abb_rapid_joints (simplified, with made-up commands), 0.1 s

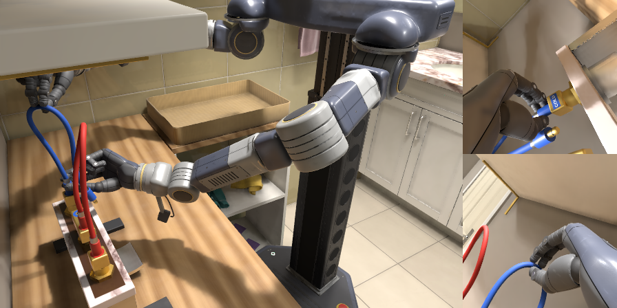R joints 43 95 -91 75 11 16 84, 680 -75 1195, 56 60 -57, 39 42 82, 4, tips 17 39 123, 24 58 126, 7 57 124, -10 43 56, -22 42 51. L joints 9 82 -123 69 -60 -42 70, 667 -98 1005, 99 -13 6, 13 99 -8, 8, tips 13 -37 124, 24 -59 126, 6 -59 127, -10 -43 56, -22 -42 51. Torso joints 578. Base. Camera 804 583 1432, -55 -66 -50, -77 64 0
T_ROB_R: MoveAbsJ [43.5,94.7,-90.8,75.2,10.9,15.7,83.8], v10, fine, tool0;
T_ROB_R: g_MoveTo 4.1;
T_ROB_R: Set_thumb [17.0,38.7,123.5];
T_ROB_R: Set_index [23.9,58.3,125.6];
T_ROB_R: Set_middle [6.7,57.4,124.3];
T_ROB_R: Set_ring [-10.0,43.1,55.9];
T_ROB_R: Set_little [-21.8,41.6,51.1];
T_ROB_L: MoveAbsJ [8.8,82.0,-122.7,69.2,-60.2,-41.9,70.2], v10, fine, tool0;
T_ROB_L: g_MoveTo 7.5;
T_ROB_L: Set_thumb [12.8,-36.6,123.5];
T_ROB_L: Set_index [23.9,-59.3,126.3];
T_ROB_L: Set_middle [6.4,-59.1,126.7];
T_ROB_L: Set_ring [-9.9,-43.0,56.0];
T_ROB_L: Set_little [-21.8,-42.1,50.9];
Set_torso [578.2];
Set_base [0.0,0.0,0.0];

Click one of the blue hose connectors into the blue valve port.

T_ROB_R: MoveAbsJ [43.5,94.6,-90.9,75.1,10.9,15.6,83.9], v10, fine, tool0;
T_ROB_R: g_MoveTo 0.0;
T_ROB_R: Set_thumb [16.7,55.4,117.0];
T_ROB_R: Set_index [21.7,47.7,121.7];
T_ROB_R: Set_middle [5.6,49.8,120.6];
T_ROB_R: Set_ring [-10.1,43.4,55.6];
T_ROB_R: Set_little [-21.1,40.8,52.0];
T_ROB_L: MoveAbsJ [8.9,82.0,-122.8,69.3,-60.2,-41.9,70.2], v20, fine, tool0;
T_ROB_L: g_MoveTo 0.0;
T_ROB_L: Set_thumb [15.8,-34.6,122.5];
T_ROB_L: Set_index [22.9,-62.3,124.3];
T_ROB_L: Set_middle [6.4,-62.1,123.7];
T_ROB_L: Set_ring [-9.9,-42.0,61.0];
T_ROB_L: Set_little [-21.8,-41.1,55.9];
Set_base [-0.1,0.0,0.0];
